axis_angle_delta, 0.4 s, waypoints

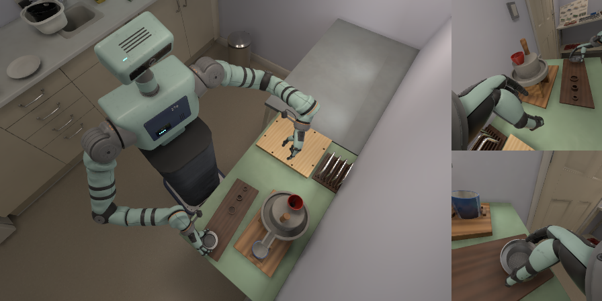R 468 -178 818, 30 44 -84, 83 -56 0, 75, tips 12 -6 105, 18 81 105, 3 83 105. L 445 304 1022, -21 -35 -91, -86 51 0, 34, tips 13 -7 104, 13 -71 105, 6 -36 62. Base. Camera 596 -139 1876, -35 27 -90, 67 74 -4

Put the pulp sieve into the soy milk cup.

right position: 0.0 0.0 1.5; gripper: 6.0; thumb: 0.0 0.8 0.2; index: -0.1 -0.6 0.1; middle: 0.0 -0.4 0.0
left position: 0.1 0.0 0.1; rotation: 0.50 0.20 -0.84 0.2; gripper: 3.4; thumb: 0.0 0.0 0.0; index: 0.0 0.0 0.0; middle: 0.0 0.0 0.0
base: 0.0 0.0 0.0
